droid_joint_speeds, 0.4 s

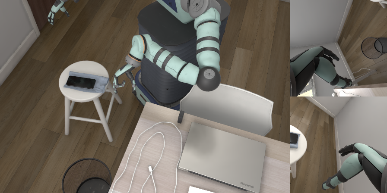R joints 21 88 -31 108 62 -41 56, 499 -432 711, -1 0 -100, 100 0 -1, 81, tips 12 -10 103, 18 89 104, 3 90 105. L joints 61 67 -49 132 65 -111 61, 519 246 833, 26 59 -76, -85 52 11, 41, tips 13 -2 104, 13 -76 105, 5 -36 63. Torso joints 137. Camera 868 867 1846, -33 -45 -83, -81 59 0

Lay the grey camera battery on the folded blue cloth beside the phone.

[0.00, 0.00, 0.00, 0.00, 0.00, 0.00, 0.00, 0.00, 0.000, 0.000, 0.000, 0.000, 0.000, 0.000, 0.000, 0.000, 0.000, -0.05, 0.16, -0.02, 0.13, 0.40, -0.77, 0.98, 0.49, 0.000, 0.000, 0.000, 0.000, 0.000, 0.000, 0.000, 0.000, 0.000, 0.000]
